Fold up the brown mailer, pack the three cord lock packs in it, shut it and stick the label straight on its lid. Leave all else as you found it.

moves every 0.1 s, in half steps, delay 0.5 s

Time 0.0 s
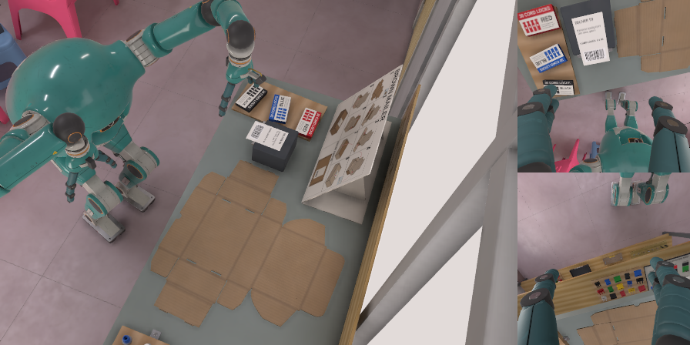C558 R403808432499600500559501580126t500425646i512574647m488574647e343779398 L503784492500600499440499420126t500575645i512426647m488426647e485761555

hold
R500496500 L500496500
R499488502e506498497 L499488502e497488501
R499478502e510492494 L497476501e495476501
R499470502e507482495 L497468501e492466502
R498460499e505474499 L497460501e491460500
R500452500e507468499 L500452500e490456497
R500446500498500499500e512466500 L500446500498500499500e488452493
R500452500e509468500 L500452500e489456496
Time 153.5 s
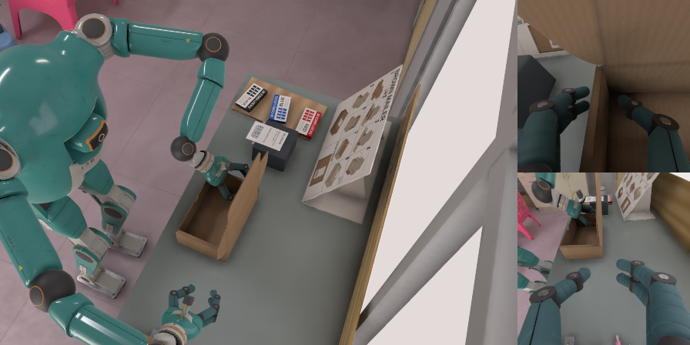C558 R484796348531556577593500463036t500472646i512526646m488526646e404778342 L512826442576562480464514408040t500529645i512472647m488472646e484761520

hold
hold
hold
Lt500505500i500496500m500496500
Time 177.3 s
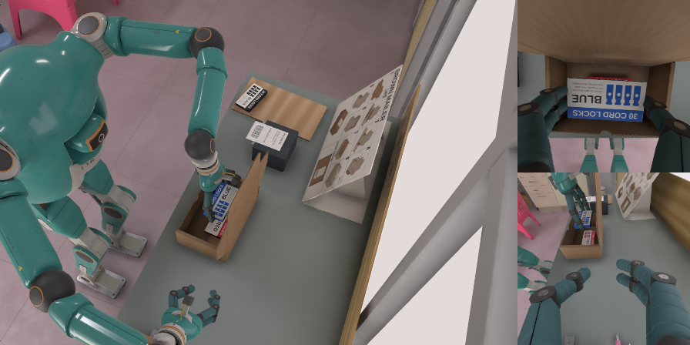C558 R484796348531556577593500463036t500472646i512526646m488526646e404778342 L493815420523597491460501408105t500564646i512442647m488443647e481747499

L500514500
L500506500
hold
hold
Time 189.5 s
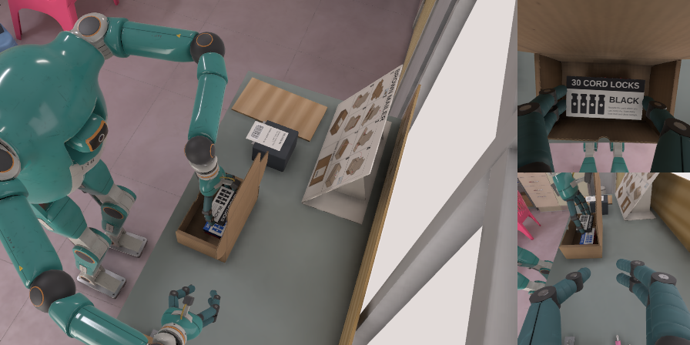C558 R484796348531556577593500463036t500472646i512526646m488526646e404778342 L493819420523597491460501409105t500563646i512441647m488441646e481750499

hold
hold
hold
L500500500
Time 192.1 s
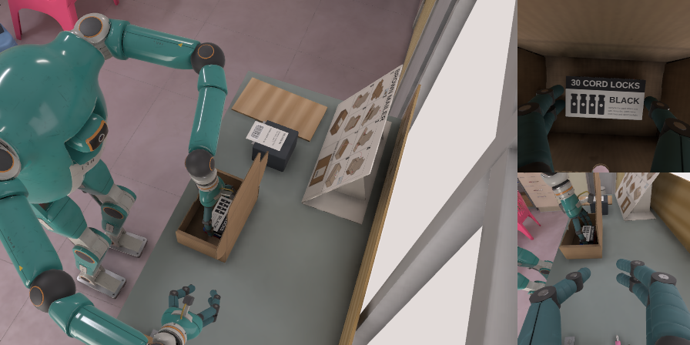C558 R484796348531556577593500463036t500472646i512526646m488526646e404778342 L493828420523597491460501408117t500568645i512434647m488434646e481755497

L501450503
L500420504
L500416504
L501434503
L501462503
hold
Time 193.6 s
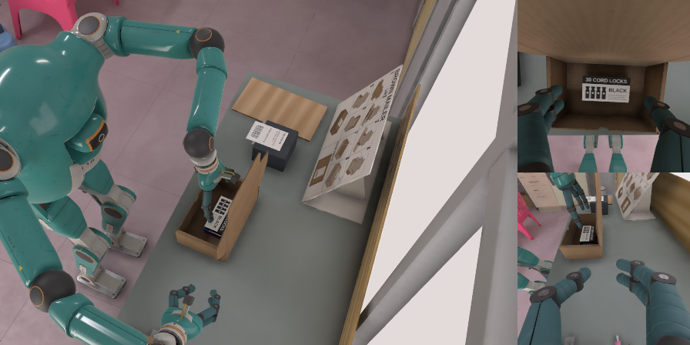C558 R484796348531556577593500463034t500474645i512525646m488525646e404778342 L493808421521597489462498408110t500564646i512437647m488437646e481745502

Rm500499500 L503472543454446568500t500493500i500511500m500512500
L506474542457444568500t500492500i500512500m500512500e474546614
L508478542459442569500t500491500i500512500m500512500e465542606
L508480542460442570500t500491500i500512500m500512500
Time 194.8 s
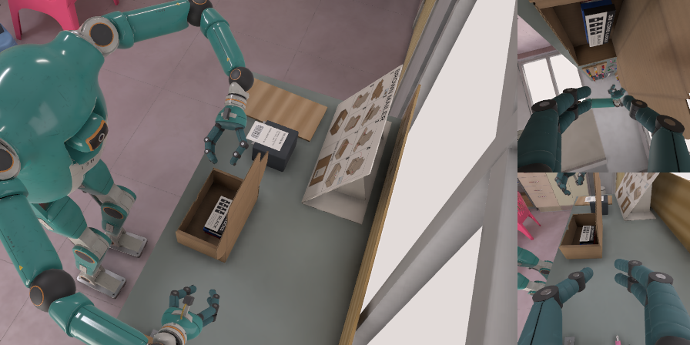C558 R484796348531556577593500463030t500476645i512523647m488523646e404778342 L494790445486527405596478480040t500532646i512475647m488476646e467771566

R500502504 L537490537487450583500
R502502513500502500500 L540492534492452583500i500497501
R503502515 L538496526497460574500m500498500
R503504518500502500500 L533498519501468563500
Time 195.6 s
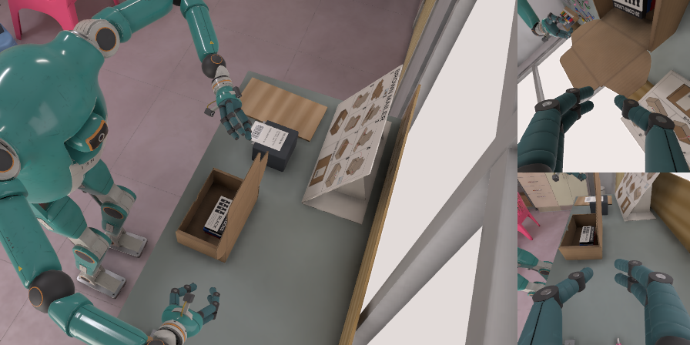C558 R484796350531556577593500462030t500476645i512523647m488523646e403780342 L509785461542520412545580540030t500524646i512477647m488478647e455761580

R502506517 L522510506505484549500
R502502517501502498500 L522508501504484553500
R504502521501502498500 L523510497504484562500e527506472
R504504521500504500500 L524514495503482568500
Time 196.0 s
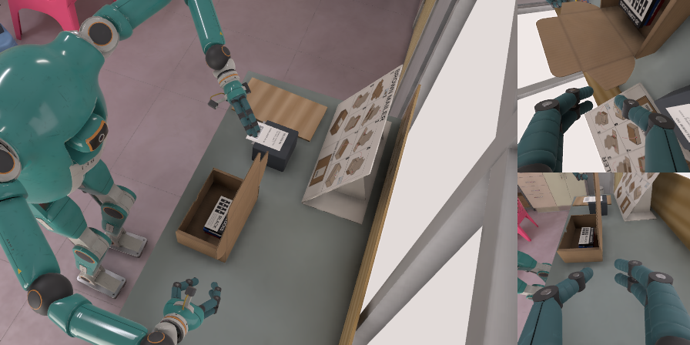C558 R485797354533556576592499461030t500476645i512523647m488523646e402783342 L515786464545540420503589546030t500524646i512477647m488477647e458747577

R505506524 L523520492499482578500
R506508529500502500500 L523524488496482588500
R507506532500504500500 L520528481492482595500
R505504532500504500500 L517532478489484595500
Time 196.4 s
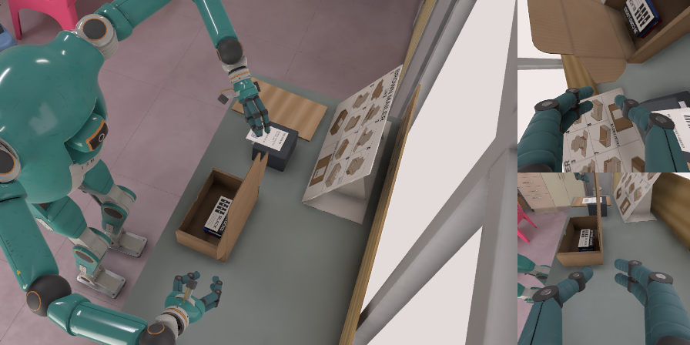C558 R486798358534555576591499460030t500476645i512523647m488523646e400786342 L520788465535558427463581546030t500524646i512477647m488477647e462744571

R503504527500504500500 L513528477488488581500
R503504520 L509522484489490560500
R500500512 L505512491492494534500
R500500504 L502506497497498514500
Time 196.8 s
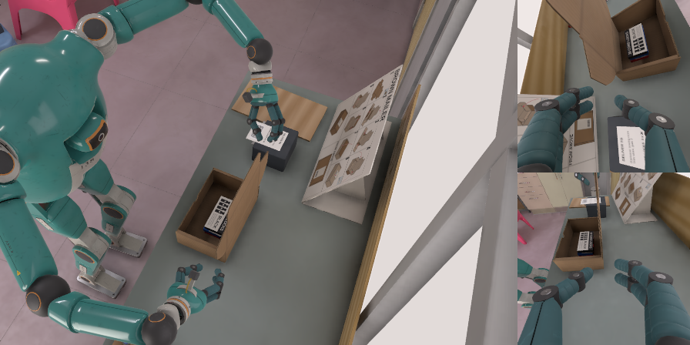C558 R487799364536556575590499457030t500476645i512523647m488523646e399789343 L525793462502568427417542537030t500524646i512477647m488477647e472751559

hold
hold
hold
hold
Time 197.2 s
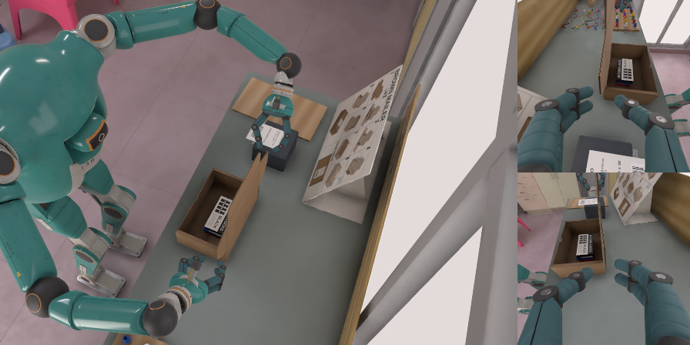C558 R487800369537556574590499455030t500476645i512523647m488523646e398791343 L526798459477557421404502529030t500524646i512477647m488477647e478761547

hold
L502502501
hold
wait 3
Le500516504
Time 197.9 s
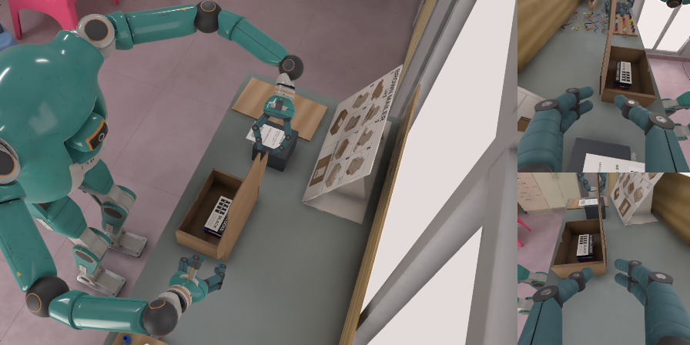C558 R487800369537556574590499456030t500476645i512523647m488523646e398791343 L526798458477557421404501529030t500524646i512477647m488477647e479761547

Le498532503
Le497538501
Le497534498
Le499540495
Le497540494
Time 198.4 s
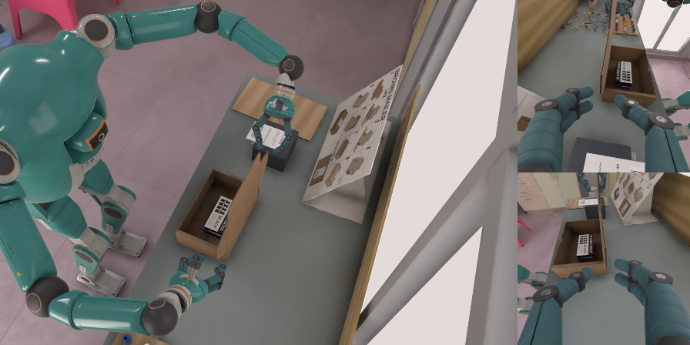C558 R487800369537556574590499456030t500476645i512523647m488523646e398792343 L526798458477557421404501529030t500524646i512477647m488477647e479762547

Le496538491
Le496538486
L498500499e496540484
Le497540482
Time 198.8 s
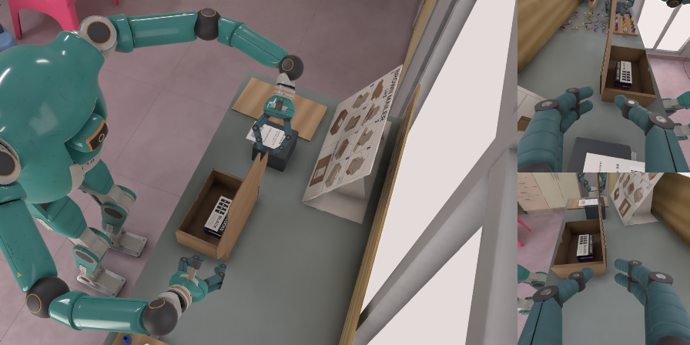C558 R487800369537556574590499456030t500476645i512523647m488523646e398792343 L526798459477557421404501529030t500524646i512477647m488477647e478770546

Le496538479
Le495536476
Le495534472
R502502501t500504500i500495500m500496500 L501502498t500495500i500505500m500504500e495534472
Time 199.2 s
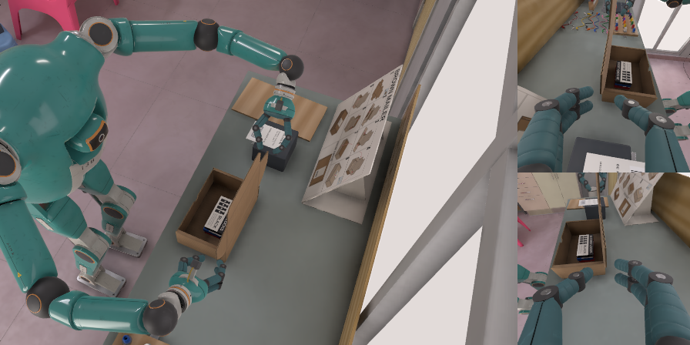C558 R487800369537556574590499456030t500476645i512523647m488523646e398792343 L526798459477557421404501529030t500524646i512477647m488477647e477779544

R503506506t500505500i500494500m500495500 L499504493m500505500e498522478
R506510513498498499500t500505500i500494500 L497510485501502498500t500494500i500505500m500505500
R511516520498496499500t500505500i500494500m500495500 L495514476501504498500t500494500i500506500m500505500
R515522527498496499500t500505500i500494500m500495500 L494522471500506500500t500495500i500506500m500505500
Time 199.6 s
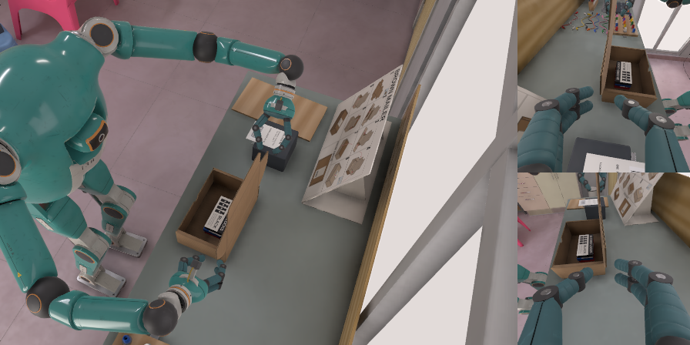C558 R487800369537556574590499456030t500476645i512523647m488523646e398792343 L526798459477557421404501529030t500524646i512477647m488477647e477787539

R514524529498496499500t500505500i500494500m500495500 L493524468498506499500t500494500i500506500m500505500
R514524529498496499500t500505500i500494500m500495500 L495522469498506499500t500495500i500506500m500505500
R512518523498496499500t500505500i500494500m500495500 L496516475501506498500t500495500i500506500m500505500
R507512516t500505500i500494499m500495500 L497512482501504498500t500494500i500506500m500505500
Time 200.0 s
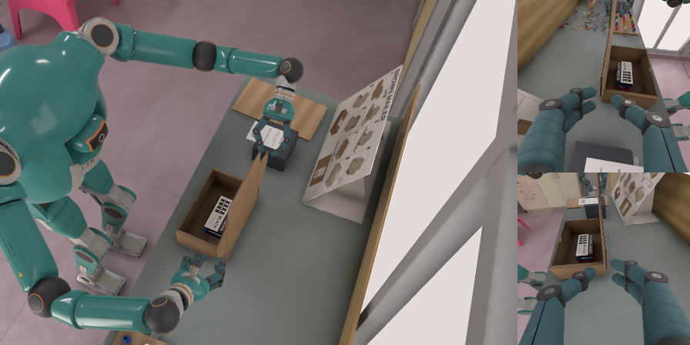C558 R489802371536556574590499457019t500482645i512517647m488518646e399793344 L526800456476557422405501530018t500517646i512483647m488482647e476790534

R502508508t500505500i500496499m500495500 Lt500495500i500506500m500505500
R501504503t500505500i500500499m500495500 L499504497t500499500i500502500m500506500
Rt500499500m500495500 Lt500498499i500503499m500501500
Rt500503499i500496499m500498499 Lt500493497i500506497m500504498
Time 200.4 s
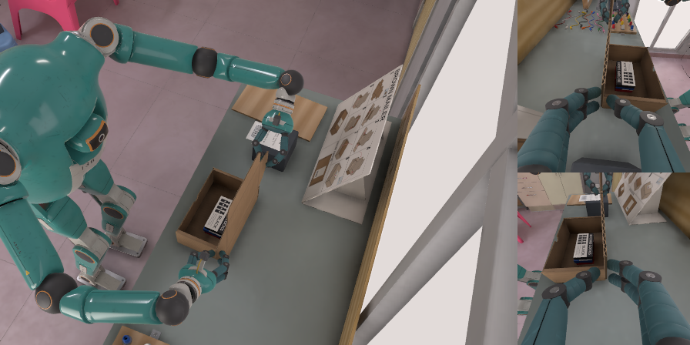C558 R492807377535557575591498460006t500488645i512510647m488512647e402795347 L524805449472557423406502534005t500511646i512490647m488488647e477791529

Rt500508496i500492497m500495497 Lt500488494i500509496m500507496
Rt500513494i500489496m500492496 L498500499500498500500t500485493i500511495m500509496
R496500502500508500500t500513494m500491496 L495500501500492500500m500509496
R493500505500518500500 L490500501500482500500
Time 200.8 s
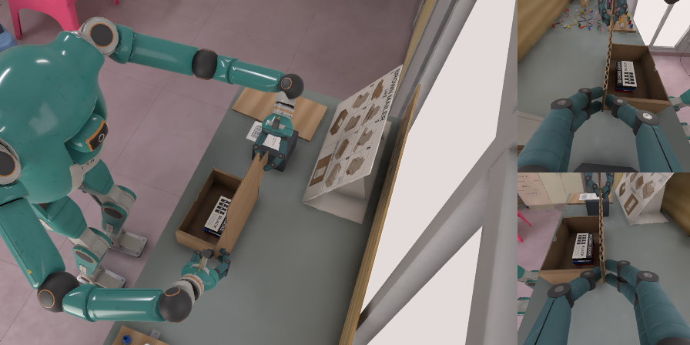C558 R492807378534557575592497460001t500491646i512509647m488508647e402796347 L524806448472557423406502535000t500509646i512493648m488492647e477791528

R486502508500532500500t500512494i500490496 L485502503500470500500
R481502512500544500500m500491496 L479502504499458502500t500487494
R479502516502548501500 L474502501499454502500
R480502519502548501500 L473502499499452502500m500511495
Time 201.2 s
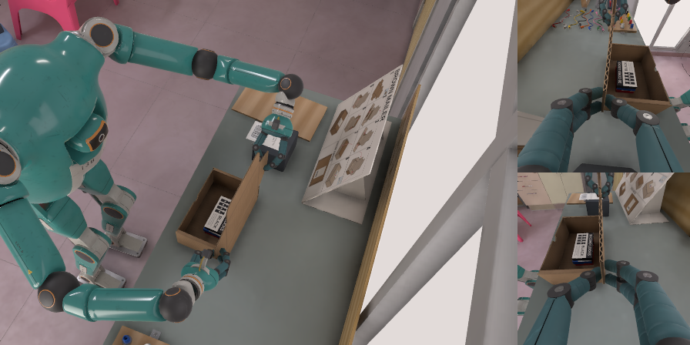C558 R492808378536557574591497458000t500492645i512507646m488508646e401796347 L524806448474557422405502533000t500508645i512493647m488492647e476793530

R484502521503548502500 L473502494498452503500
R486504524504550500500m500488495 L472500493497452505500
R489504528506550501500 L470500488496454507500
R489504531508548502500 L470502483494454506500
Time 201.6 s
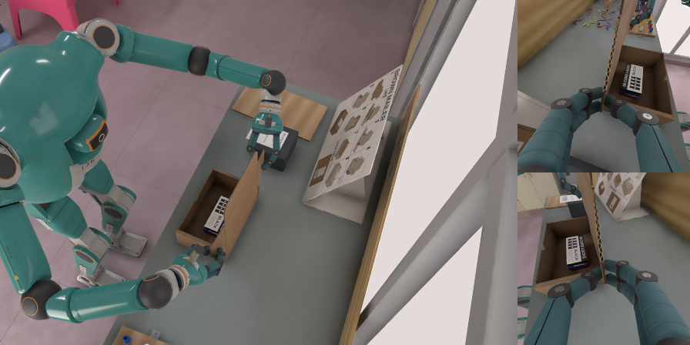C558 R489808380556557560575498433000t500493645i512507646m488509647e388803344 L521806449497557418400502505000t500507645i512494647m488490647e469801542

R493506533509548500500 L471502481493454505500
R495506534510548499500 L471502481492454507500
R496508535511548497500 L471506479490454506500
R498512536510548494500 L474506476487454502500
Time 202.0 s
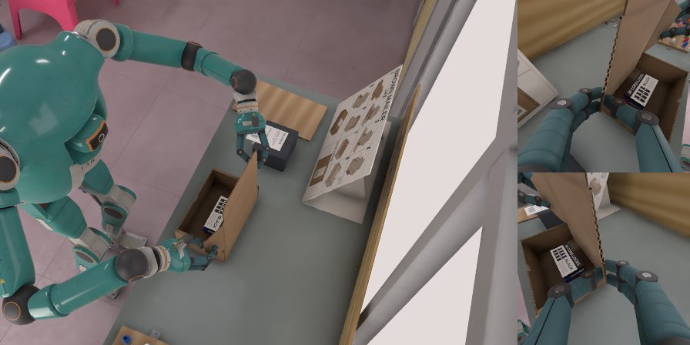C558 R486808384574556537545500411000t500493645i512507646m488509647e378807343 L516806449524556421405499470000t500506645i512493647m488490647e463806550

R501514535509548492500 L476508477486454501500
R502516533510546490500 L476510477485456498500
R500520532508538486500 L477516480484464496500
R496528528504528481500 L476522486483474490500
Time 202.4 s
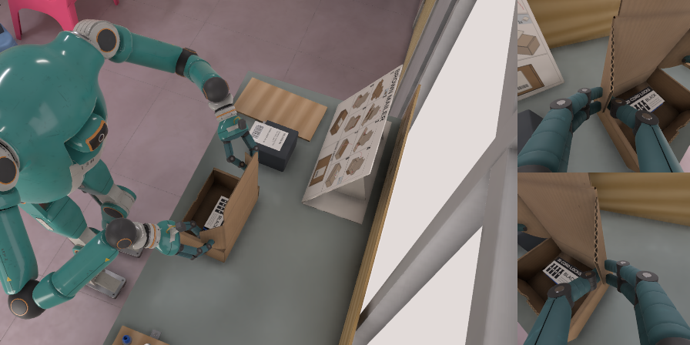C558 R484808390584553513511507401000t500493645i512508646m488508646e380817351 L510807446548553430421492440000t500507645i512492647m488491646e458814546

R488538521499508474500e437534526 L477532496480496482500
R483548513494488471500m500491496 L479540504482514476500
R484548507492480477500 L484540507488518477500
R489540503493482484500 L491532504491516483500
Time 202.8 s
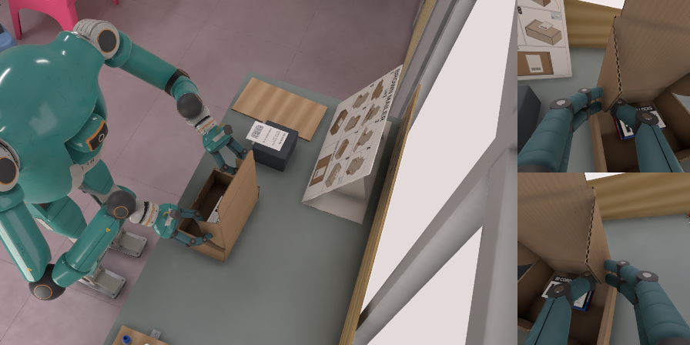C558 R483809396589545488480515403000t500492645i512507646m488508646e384828368 L506808443569544443443485419000t500507646i512492647m488491646e449826534

R496528502494488490500 L496522500494512490500
R498522503498492496500 L498514499499508495500
R500518504499494502500 L499510497501506498500
R501518503
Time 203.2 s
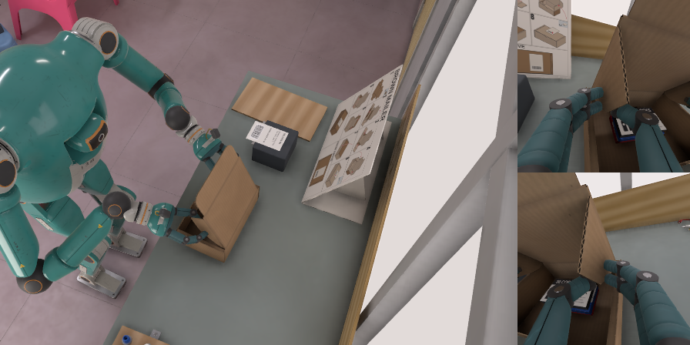C558 R480815398596526489484516403000t500491646i512507646m488508646e367834369 L502815444573525436438484423000t500508646i512493646m488492646e434833543

hold
hold
R501516503t500507497i500495498m500496498
R500514504t500501500i500499500m500500501
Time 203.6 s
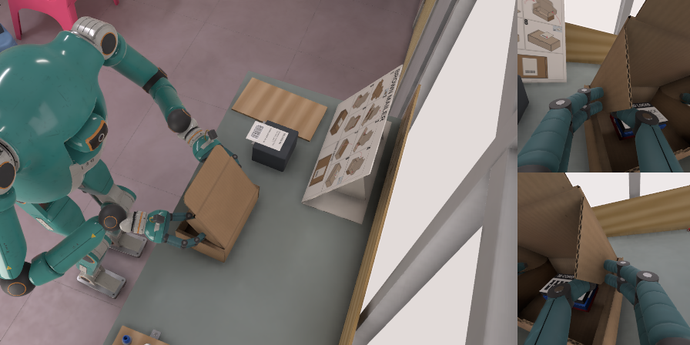C558 R479817398598518493491514401000t500491646i512507646m488508646e361833368 L502816444571519432433486427000t500508646i512492646m488492646e431833547

R500510504t500499500i500501500m500502500
R495506504500494504500t500497500i500503500m500503500
R485504505500480504500t500496499i500503500m500503499e484468447
R473502507501464503500t500492499i500507499m500507499e469440413 Lt500486492i500511496m500509496
R467500506499454502500t500485499i500516499m500517499e463414396
R463500500499450502500t500481500i500523499m500525499e466390391
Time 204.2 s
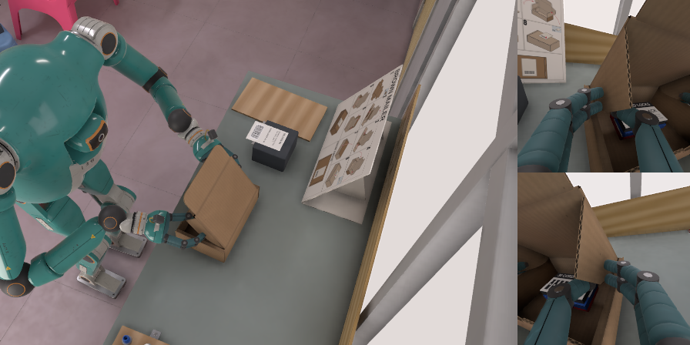C558 R479817398598519494491514401001t500490646i512508646m488509647e361833368 L502816444571518432433486427000t500508646i512492646m488492646e431833547

R462496483499450502500t500486500i500522499m500524499e471362389
R463490468499454502500i500513499m500518498e483340401
R474476465492464507500i500500501m500503500e507332419
R485464471480474511500i500494501m500494501e526332441
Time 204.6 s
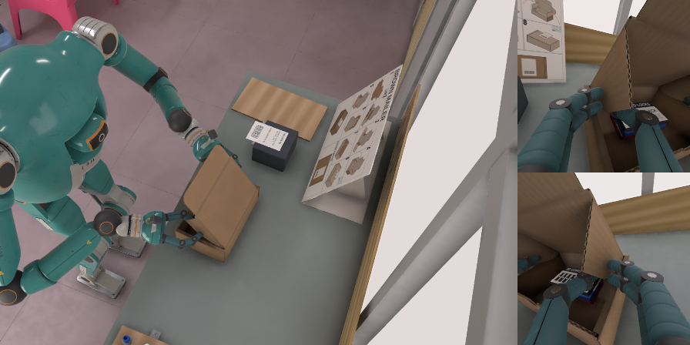C558 R475817401597520512509514401014t500484646i512516646m488515646e356822353 L502816444570519432433486427000t500508646i512493646m488492646e431833548

R492464474476480514500m500492502e533336462 Lt500485493i500509497
R497468480479486513500m500494501e530366480
R499476486482492511500e526400494
R499480493484494507500e519422499
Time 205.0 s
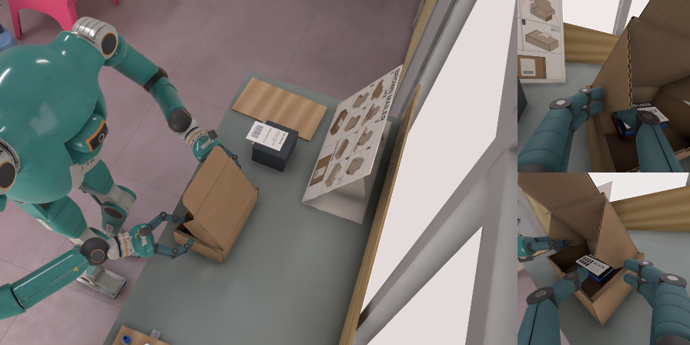C558 R466815398587522544542512410054t500468646i512538646m488540645e352790332 L501816444570519431433486427000t500508646i512493646m488492646e431833548

R499480493484494507500e520426505
R499480493485494510500e519428506
R499482493485494510500 Le498504496
R501478494484494507500
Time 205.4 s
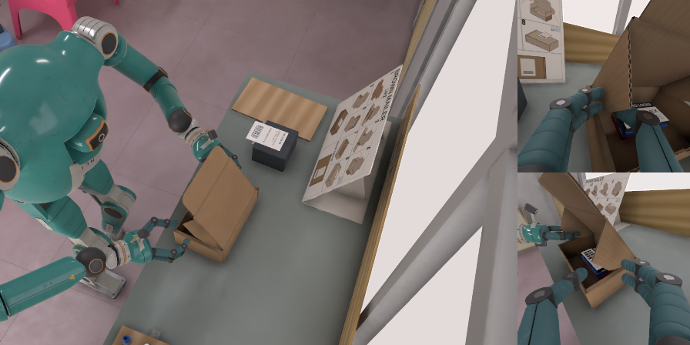C558 R464809393578537550553503415048t500468645i512532647m488533647e359762326 L501816444570519431433486427000t500508646i512493646m488492646e431833548

R503468490478494510500
R503464490472490516500
R504452493467486518500
R517442503462484522500
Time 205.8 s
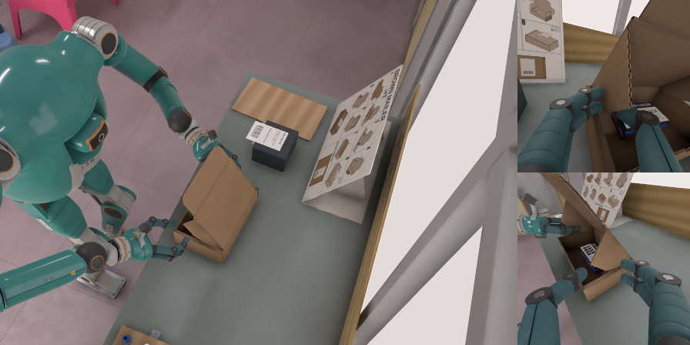C558 R464805391573547549557497418047t500468645i512532647m488532647e362747328 L501817444570519431433486428000t500508646i512493646m488492646e431833547

R539426520456482525500
R559414534452482528500
R569410541450482527500
R566426554453482526500
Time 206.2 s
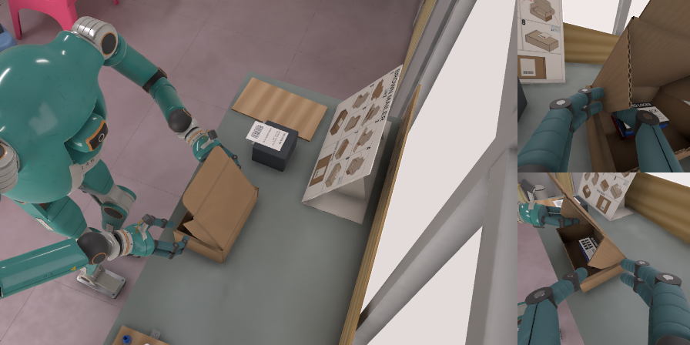C558 R464798389566562543562488423047t500468645i512532647m488532647e364738330 L501816444570519431433486427000t500508646i512493646m488492646e431833547

R559454566457484524500
R556488580460486521500e622454613
R552516594462488518500
R545526590469490514500
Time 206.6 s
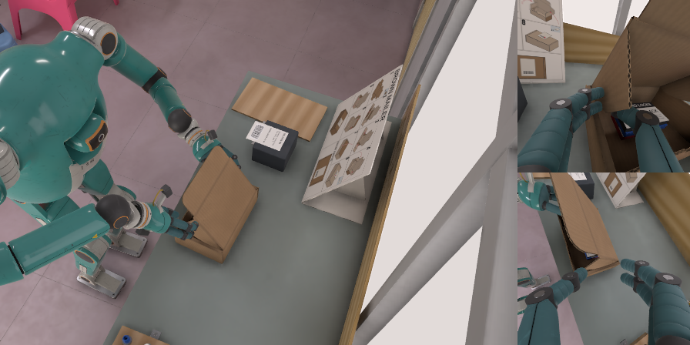C558 R473782393547584526575477439047t500468645i512532647m488532647e388728338 L501816444570519431433486427000t500508646i512493646m488492646e430833547

R533524572477492512500 Lt500484492i500508498m500509497
R519516543486494508500
R508508518
hold
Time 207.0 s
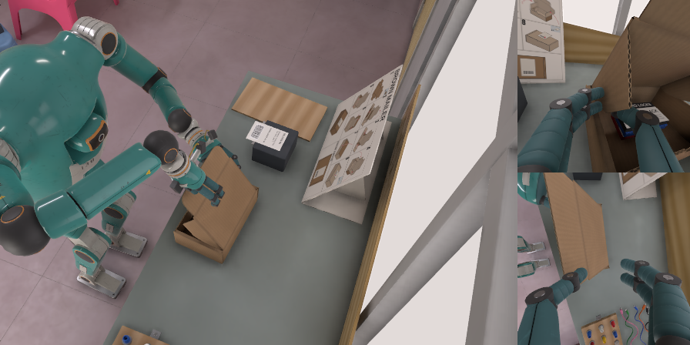C558 R486775408530595502586474457047t500468645i512532647m488532647e415718361 L501816444570519431433486427000t500508646i512493646m488492646e431833547

hold
hold
hold
R494506499501500498500
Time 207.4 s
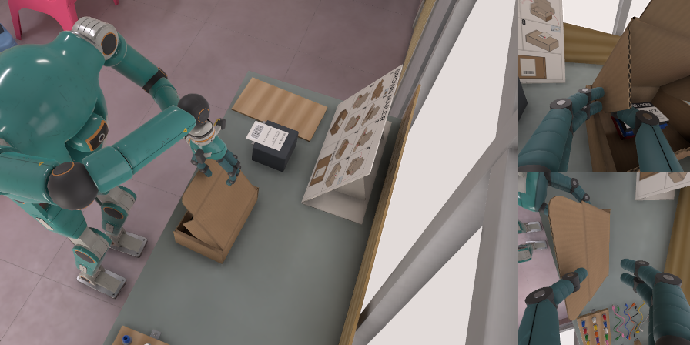C558 R492779421522597489591475466047t500468645i512532647m488532647e425719376 L501816444570519431433486427000t500508646i512493647m488491646e431833547

R486510501502498497500
R477516503
R473522507
R473530510
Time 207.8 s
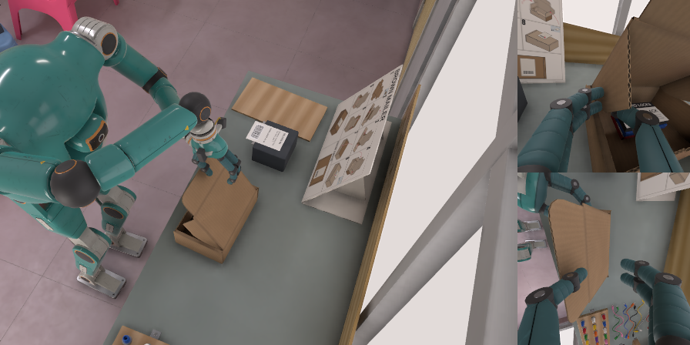C558 R492779421523597489590475466047t500468645i512532647m488532647e425719375 L501816444570519431433486427000t500508646i512493647m488491646e431833547

R478534510502500501500
R484540507t500496501e503510495
R491546504501500503500t500493502e505512499
R500550500501500505500t500492502e511518501
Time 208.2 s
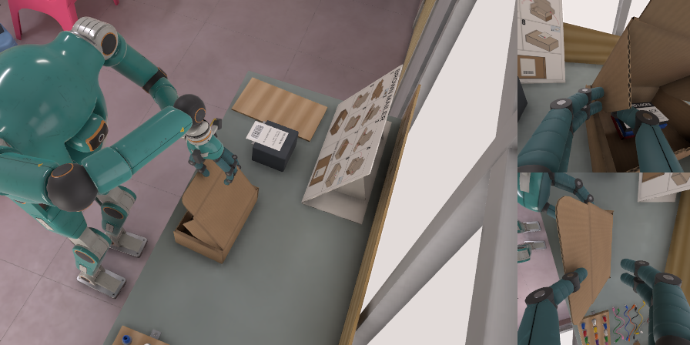C558 R488781422525596490590473466046t500468645i512532647m488532647e423719372 L501817444570519431433486427000t500508646i512493647m488491646e431833547

R507550495501500505500t500491502
R514550492502500508500
R519542490503500511500t500492502
R519532490505500512500t500495501
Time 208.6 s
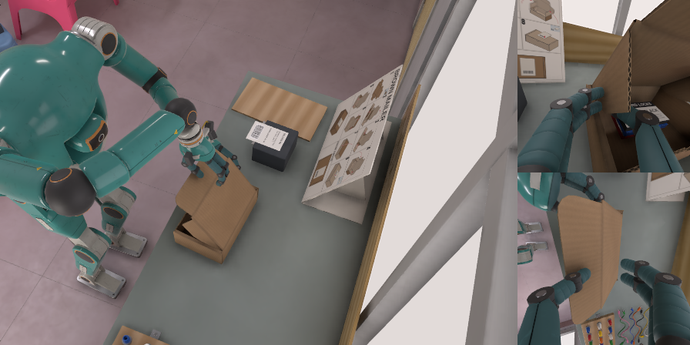C558 R484787424524597491590474466042t500473644i512532647m488532647e423721371 L501817444570519431433486427000t500508646i512493647m488491647e430833547

R517524491504500509500
hold
R506508497t500501500
Rt500502500
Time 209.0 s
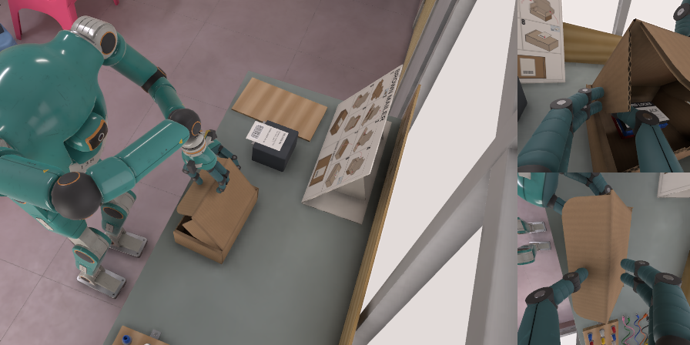C558 R485796423519598493592480465049t500466646i512532647m488532647e426726372 L501817444570519431433486427000t500508646i512493647m488492647e430833547

Rt500503500
Rt500504500 L501500498500500500500
Rt500505500
Rt500505500
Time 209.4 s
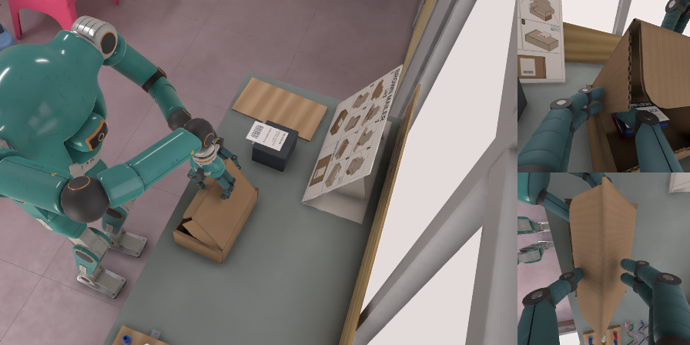C558 R487800422513599495593486465052t500462646i512532647m488532647e428729372 L501817444570519431433486427000t500508646i512493647m488491647e430833547

Rt500505500
L500500500500500500500
Rt500504499
Rt500504499
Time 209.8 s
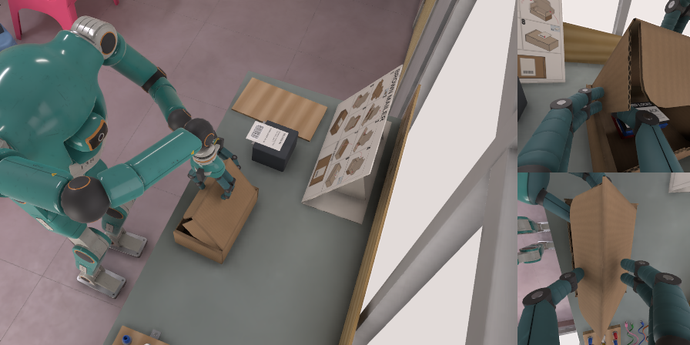C558 R488800422513599495593486465051t500464646i512532647m488532647e428729372 L501817444570519431433486427000t500508646i512493647m488491647e430833547

hold
Ri500499500m500499500 Li500507498
R504504498500500500500t500501500i500495500m500495500 Lt500492496i500503499m500505498
R503506499501500503500t500500501 Lt500501500i500500499m500499500
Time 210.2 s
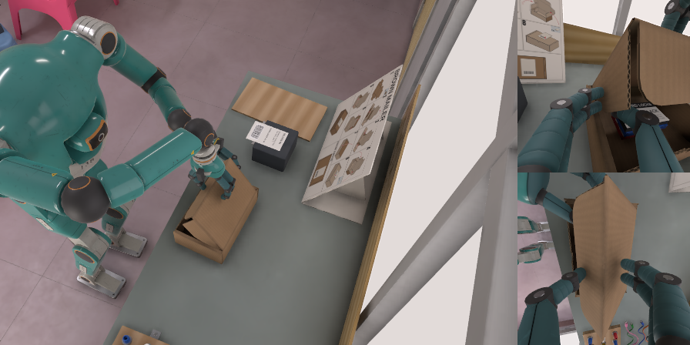C558 R487800422513599495593486465049t500466646i512532647m488532647e428729372 L501816444571518432433486427000t500508646i512493647m488491647e430833547

R501506498502500508500t500500501i500495500m500495500 Lt500502500i500498500m500498500
R498506499503500511500t500501500i500495500m500495500 Lt500503500i500497500m500497500
R498508499504500509500t500502499i500499500m500499500 L501502498t500503500i500496500m500496500
R501508498502500508500t500507498i500496499m500497499 L501504498502502501500t500508500i500491500m500492500
R501506498501500505500i500497499m500498499 L501502498t500511500i500487500m500486500
